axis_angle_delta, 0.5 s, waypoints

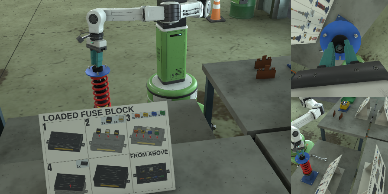R 510 -634 400, 8 -12 -99, -86 -52 0, 27. Base. Camera 1956 -813 1079, -82 24 -53, 30 95 -4

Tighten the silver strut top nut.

position: -0.1 0.1 0.0; rotation: 0.24 0.23 0.94 24.4
base: 0.0 0.0 0.0
